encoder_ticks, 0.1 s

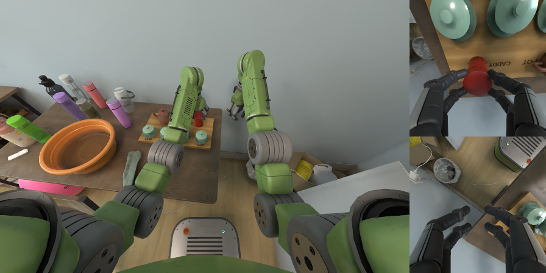R joints -3 27 72 16 113 156 -6, 609 -166 898, 0 0 -100, -54 84 0, 25, tips 19 -21 147, 18 20 146, -18 20 147, -18 -20 146. L joints -16 31 43 46 128 138 39, 654 36 854, 20 -5 -98, 24 97 0, 33, tips 19 24 146, 18 -25 146, -18 -25 146, -18 25 146. Torso joints 551. Base. Head 0 53. Camera 108 0 1389, 60 0 -80, 0 -100 0
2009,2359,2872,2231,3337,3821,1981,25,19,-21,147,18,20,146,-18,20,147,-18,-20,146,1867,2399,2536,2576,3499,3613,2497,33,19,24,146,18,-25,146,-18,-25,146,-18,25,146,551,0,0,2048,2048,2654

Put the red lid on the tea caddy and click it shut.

2009,2359,2873,2231,3337,3821,1980,25,19,-21,147,18,20,146,-18,20,147,-18,-20,146,1866,2427,2517,2551,3499,3610,2500,18,18,-1,135,21,12,128,-15,12,128,-15,-11,129,551,0,0,2048,2047,2654
